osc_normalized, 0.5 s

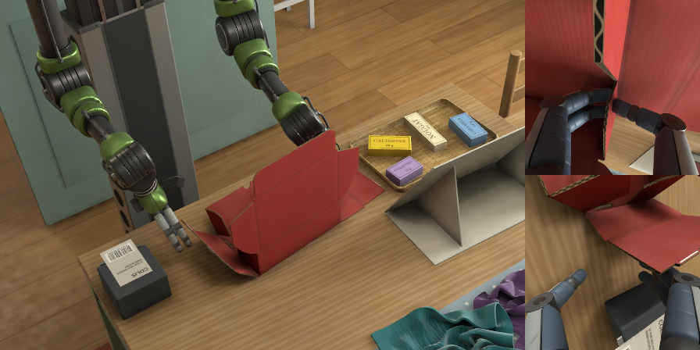R 441 -178 61, 45 17 -88, 89 -18 42, 73, tips 0 -46 145, 12 45 147, -12 45 146. L 533 170 26, 18 -19 -97, -4 98 -20, 0, tips 0 6 127, 12 -8 130, -12 -7 129. Base. Camera 1532 -592 1293, -63 38 -68, 57 82 -7

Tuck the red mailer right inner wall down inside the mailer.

[-0.009, 0.231, 0.051, -0.021, -0.194, -0.064, -0.41, 0.000, -0.045, 0.000, 0.000, 0.042, 0.000, 0.000, 0.044, 0.000, -0.003, 0.000, 0.002, 0.000, 0.000, 0.000, 1.00, 0.000, 0.003, 0.006, 0.000, 0.003, -0.008, 0.000, 0.000, 0.000, 0.000, 0.000, 0.000]
